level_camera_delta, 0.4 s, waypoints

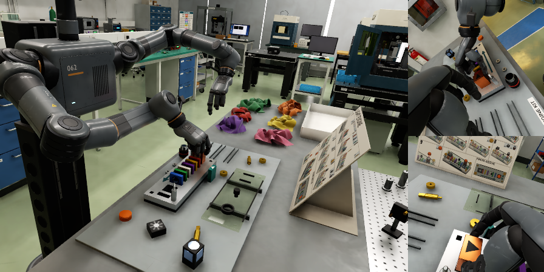R 16 463 916, 16 93 33, 85 4 -52, 20, tips 17 21 123, 26 71 124, 6 45 63, -14 43 57. L 71 357 1092, 0 100 0, 28 0 96, 35, tips 17 -11 123, 27 -81 125, 6 -44 75, -13 -40 66. Base. Camera 545, 3 40 92, 100 -7 0

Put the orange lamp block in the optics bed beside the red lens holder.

R499502500500500500484t505523494i498478493m500500500r500499501 L500500500500500500499t500500500i500500500m500500499r500499499 B500500500
